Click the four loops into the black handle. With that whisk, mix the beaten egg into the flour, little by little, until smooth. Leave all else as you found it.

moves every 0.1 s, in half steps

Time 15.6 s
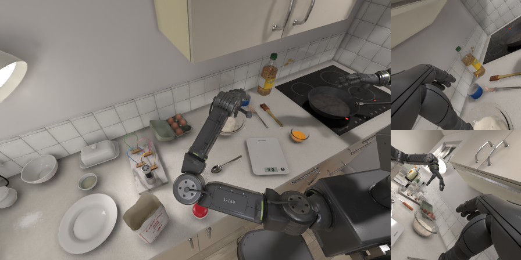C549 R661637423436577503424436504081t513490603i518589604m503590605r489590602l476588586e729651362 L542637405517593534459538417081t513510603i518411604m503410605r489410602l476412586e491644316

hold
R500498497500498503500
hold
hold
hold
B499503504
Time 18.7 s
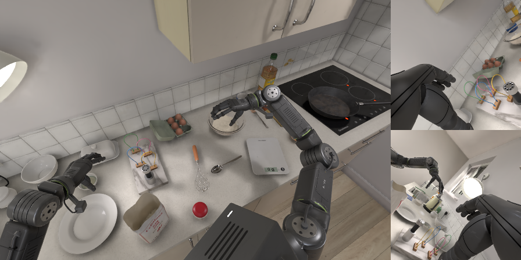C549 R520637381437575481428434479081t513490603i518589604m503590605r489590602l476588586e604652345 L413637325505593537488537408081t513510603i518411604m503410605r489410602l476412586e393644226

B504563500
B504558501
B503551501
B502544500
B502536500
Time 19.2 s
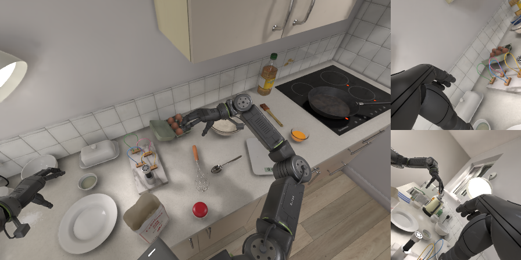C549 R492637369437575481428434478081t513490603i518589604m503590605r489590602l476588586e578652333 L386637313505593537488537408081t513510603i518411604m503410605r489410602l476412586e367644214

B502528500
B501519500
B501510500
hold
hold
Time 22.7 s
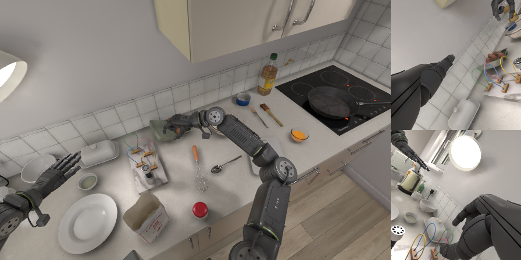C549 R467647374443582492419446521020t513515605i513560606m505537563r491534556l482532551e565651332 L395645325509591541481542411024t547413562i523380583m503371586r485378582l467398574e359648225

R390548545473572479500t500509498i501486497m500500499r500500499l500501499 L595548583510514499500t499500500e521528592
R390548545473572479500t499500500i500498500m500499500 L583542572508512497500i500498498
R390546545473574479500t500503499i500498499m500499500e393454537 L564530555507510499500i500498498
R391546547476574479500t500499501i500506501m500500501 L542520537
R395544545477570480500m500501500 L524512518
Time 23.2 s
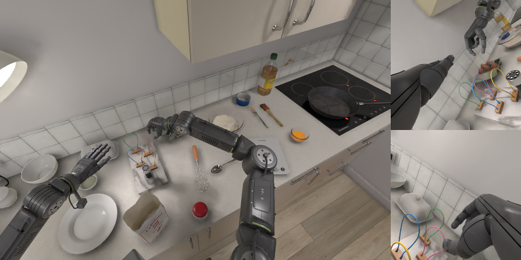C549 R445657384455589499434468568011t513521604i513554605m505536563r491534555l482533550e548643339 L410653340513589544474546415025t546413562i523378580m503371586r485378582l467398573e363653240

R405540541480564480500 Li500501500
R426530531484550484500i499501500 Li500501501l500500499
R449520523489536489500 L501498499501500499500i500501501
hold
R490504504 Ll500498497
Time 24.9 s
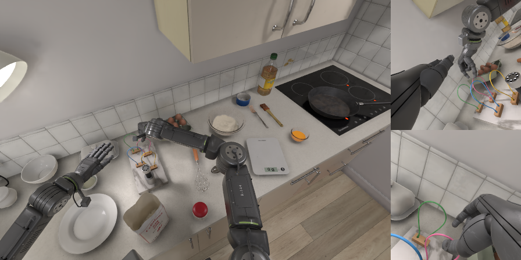C549 R431670391465594502458483589014t513520605i512557605m505537562r491534555l482533550e527643341 L412654341514588545474547416025t546413562i523379581m503371586r485378582l467399574e364654242

hold
R501508499
hold
hold
hold
Rt500504500i500498500
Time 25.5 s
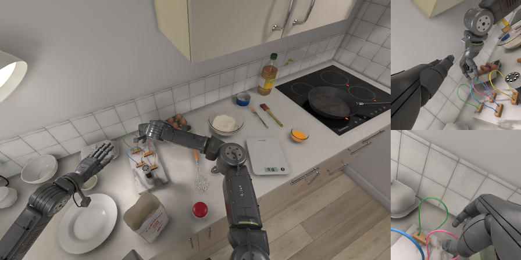C549 R431673391465594502458483589014t513520605i512557605m505537562r491534555l482533550e527644341 L412654341514588545474547416025t546413562i523379581m503371586r485378582l467398573e364654242

Rt500506500i500495500
Rt500506500
Rt500506500i501495500 Ll500500499
Rt500505500i501495500
Rt500505500i501495500
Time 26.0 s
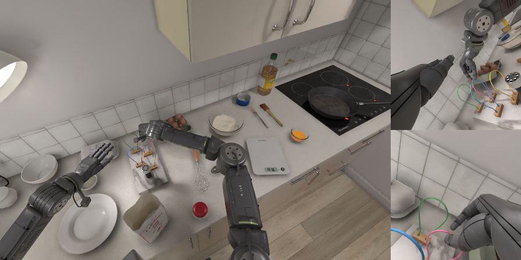C549 R431673391465594502458483589001t513529605i514550605m505537562r491534555l482533550e527644341 L412654341514588545474547416025t546413562i523379581m503371586r485378582l467399575e364654242

Rt500506500i500495500 Ll499498497
Rt500506500i500495500
Rt500505500i500495500
Rt500503499i500497499
Ri501497498m500500499
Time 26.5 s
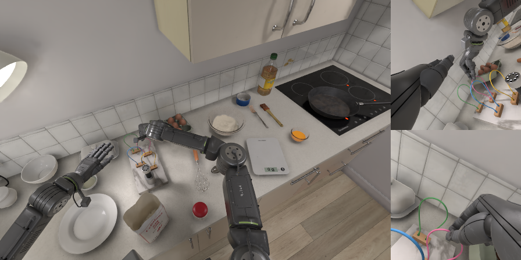C549 R431673391465594502458483589000t513533605i514545606m505537562r491534555l482533550e527644341 L412654341514588545474547416025t546413562i523379581m503371586r485378582l467399574e364654242

Rm500500498r500500499l500500499
Ri500500499
Ri500500499r500500499l500500499
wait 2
R503496497
R504492496
R504482493
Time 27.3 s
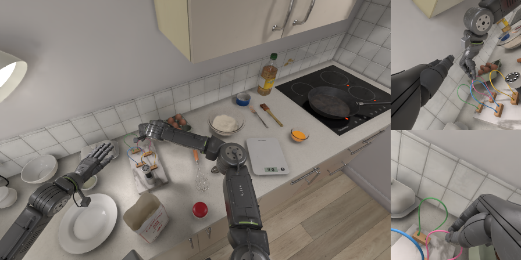C549 R431672391465594502459483589000t513532605i514544606m505537561r492534554l482533549e527644341 L412654341514588545474547416025t546413562i523379581m503371586r485378582l467398574e364654242

R504470493
R503450492e494472500
R503430494e494460497
R503410494
R503396494500498500500t501505498i500501499m500500499r500501499
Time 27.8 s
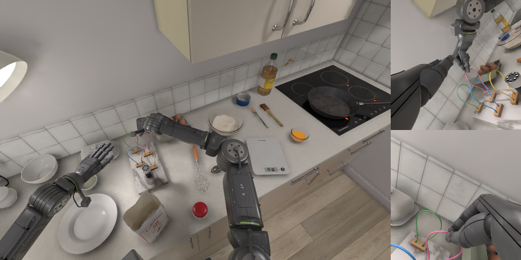C549 R432660390465594502458483589000t512532605i514544606m505537560r492534554l482533549e527638341 L412654341514588545474547416025t546413562i523379581m503371586r485378582l467398573e364654241

R503384489500496500500
R506384480500492500500 Ll500500499
R511394463500484500500
R516408445500476500500
R523430424500466500500 Ll500498497
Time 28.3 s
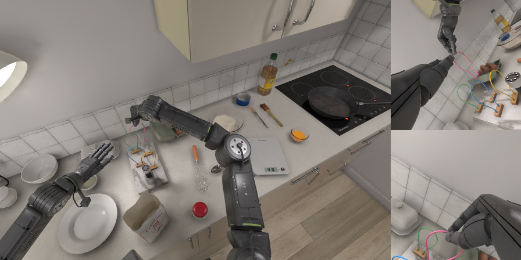C549 R433641386465594499452483586000t513532605i514544606m505537560r492534553l482533549e527629340 L412654341514588545474547416025t546413562i523379581m503371586r485378582l467400575e364654242

R527450408500458500500e545488497
R530472400500450500500
R531488398500442500500
R527498405500438500500
R524506417500438500500
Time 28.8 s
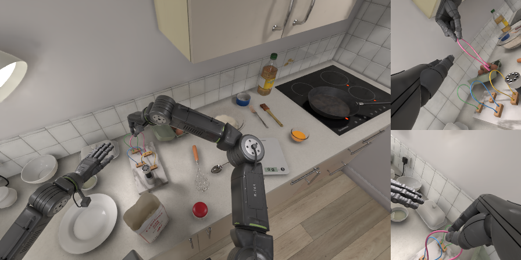C549 R439634365468594487423482562000t513532605i514544606m505537560r492534553l482533549e536630339 L412654341514588545474547416025t546413562i523379581m503371586r485378582l467399574e364654242

R518510431500442500500
R516516445497450500500
R510520459497460500500
R507522470499472499500
R506518480500482500500
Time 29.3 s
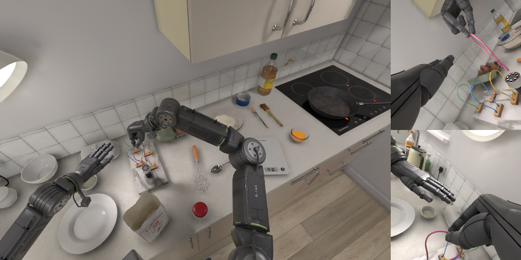C549 R441638355473594478408483536000t513533605i514544606m505537560r492534553l482533549e539635340 L412654341514588545474547416025t546413562i523379581m503371586r485378582l467399574e364654242

R506514486
hold
R503504494
hold
hold
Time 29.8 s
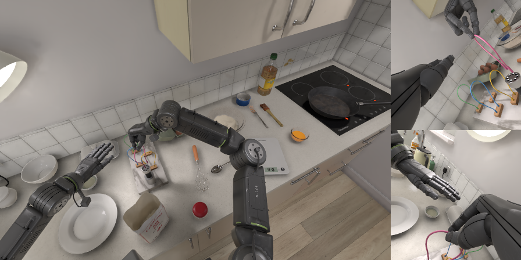C549 R442639354474594477408482534000t513533605i514544606m505537560r492534553l482533549e540636340 L412654341514588545474547416025t546413562i523379581m503371586r485378582l467398574e364654242

hold
R499500499500502500500
R497502497500504500500
R496504496500506500500
R496506496500506500500
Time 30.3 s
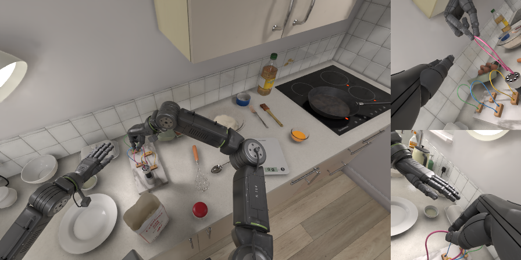C549 R441640354473594478408482536000t513533605i514544606m505537560r492534553l482533549e539636340 L412654341514588545474547416025t546413562i523379581m503371586r485378582l467398573e364654242

R493506496500508500500 Ll500500499
R494506497500508500500
R494506497500508500500
R497504497 Ll499498497
R497502497
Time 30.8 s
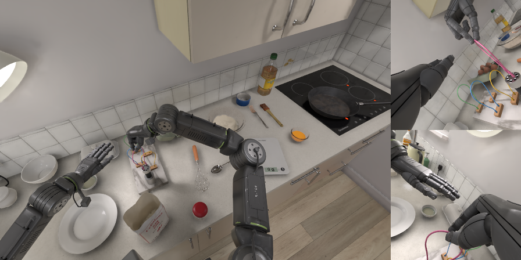C549 R440641354472594479410483540000t513533605i514545606m505537560r492534553l482533549e539636340 L412654341514588545474547416025t546413562i523379581m503371586r485378582l467399575e364654242

hold
R500500497
hold
hold
R501500499
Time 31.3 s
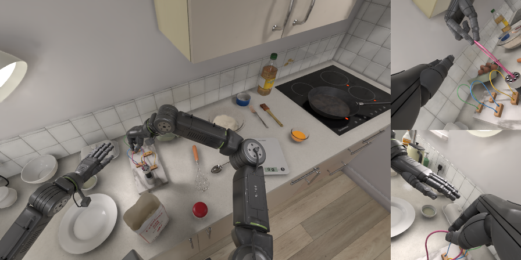C549 R439642354472594479410483540000t513533605i514545606m505537560r492534553l482533549e539637340 L412654341514588545474547416025t546413562i523379581m503371586r485378582l467399574e364654242

R501502499
R501504499
R500506500
R500508500
R500510500e500500500
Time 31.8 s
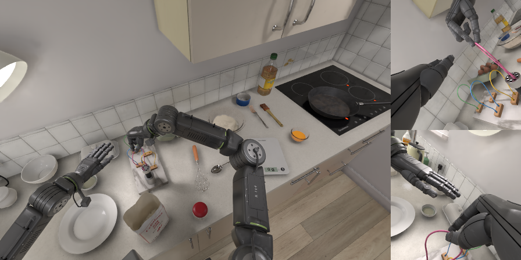C549 R439643354472594479410483540000t513533605i514545606m505537560r492534553l482533549e539637340 L412654341514588545474547416025t546413562i523379581m503371586r485378582l467399574e364654242

R501510499
R501508499
R501506499
R501504499
hold
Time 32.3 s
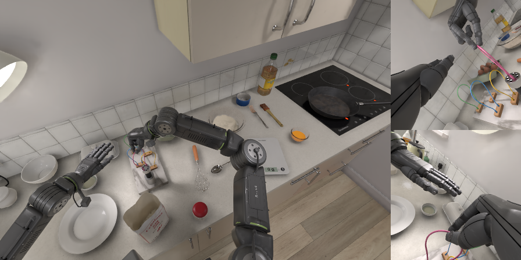C549 R439645354472594479410483540000t513533604i514545606m505537560r492534553l482533549e540637340 L412654341514588545474547416025t546413562i523379581m503371586r485378582l467398574e364654242

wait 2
Rt500503499i500499499 Ll500500499
Rt500501500i500499500
Rt500499500i500501500
Rt500499500i500502501 Ll500498497
Rt500499500i499503501
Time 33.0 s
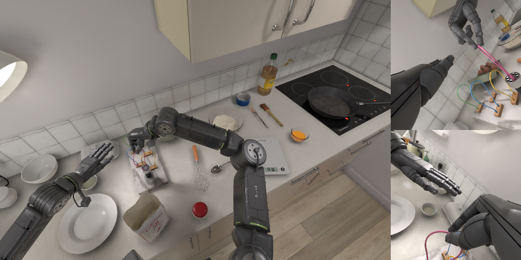C549 R439645354472594479410483540000t512531605i514545606m505537560r492534553l482533549e540637340 L412654341514588545474547416025t546413562i523379581m503371586r485378582l467400575e364654242

Rt500498500i499504501
Rt500495500i499507500m500500501r500500501
Ri499506499m500500502l500500501
Rr500500501
Rr500500501
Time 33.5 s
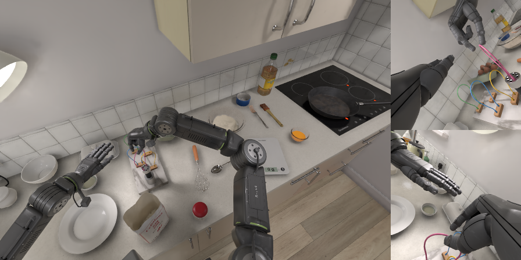C549 R439645354472594479410483540005t512526605i513551606m505537561r492534554l482533549e540637340 L412654341514588545474547416025t546413562i523379581m503371586r485378582l467399574e364654242

Ri500501500m500500501
hold
Rr500499501
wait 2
R501488499
R504476499499502501500 L504498499
R514466506493508504500 L513498504
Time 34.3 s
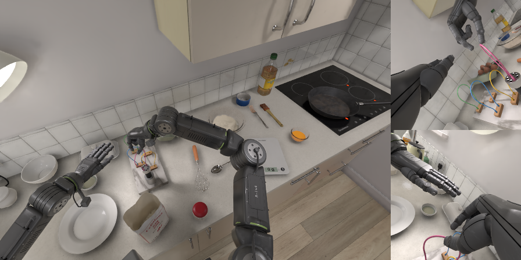C549 R439643354472594479410483541006t512526605i513552606m505537562r492533556l482533550e540637340 L412654341514588545474547416025t546413562i523379581m503371586r485378582l467398574e364654242

R528468514486518508500 L527496513
R551486528473532513500 L554496531
R571508540465544518500 L583494549
R585526548458554523500 L610492565501502501500
R591536551455556525500e602534469 L626492572
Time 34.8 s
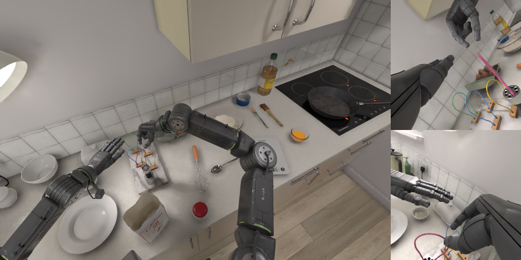C549 R448641360458586470423484562006t512526605i513552606m505537562r492533556l482533550e550640338 L423653348514588545474547416025t546413562i523379581m503371586r485378582l467398573e369654253

R591556548453556524500 L622502571l500500499
R583576544455554523500 L606516561
R569592535462546518500 L571536540e547512552
R551596525472536514500 L538552518l499498497
R533580516482522510500 L513552504
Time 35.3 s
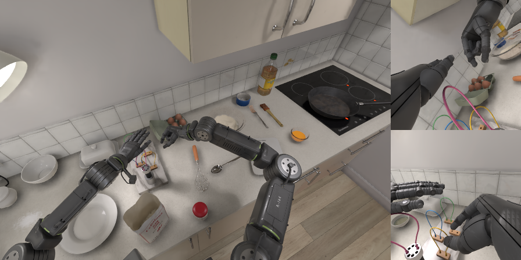C549 R464656369434568467452497588006t512526605i513552606m505537562r492533556l482533550e569647330 L442658360514588545473547416025t546413562i523379581m503371586r485378582l467399575e381655268

R518558507489514506500 L504542499
R510532501 L507528496
L514522494t499500500
L517522497
L514526497
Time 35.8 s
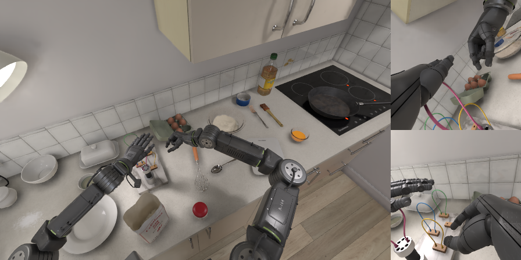C549 R466663370431564468458500591006t512526605i513552606m505537562r492533556l482533550e572650328 L444662359514588545473547416025t546413562i523379581m503371586r485378582l467399574e382658268

L508530500t501500500
L504534501
L501536504t502501500
Lt501500500
hold
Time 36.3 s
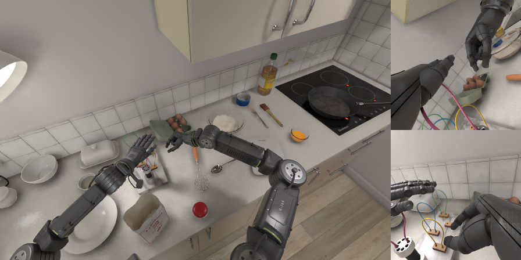C549 R466663370431564468458500591006t512526605i513552606m505537562r492533556l482533550e572650328 L446663359514588545473547416025t547413562i523379581m503371586r485378582l467399574e382658269

L499534504t499500500
hold
Lt499500500
Lt499500500
R500500503 Lt500500501
R497500506
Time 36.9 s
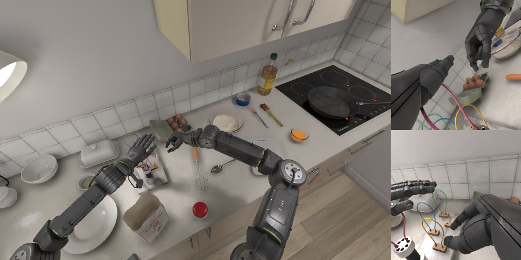C549 R466663370431565468458500591006t512526605i513552606m505537562r492533556l482533550e572650328 L446663359514588544473547416025t546413562i523379581m503371586r485378582l467398574e382658269

R496502507 Lt499500500
Lt500500499
hold
Lt502500500
Lt501500500l500500499
Lt499500500
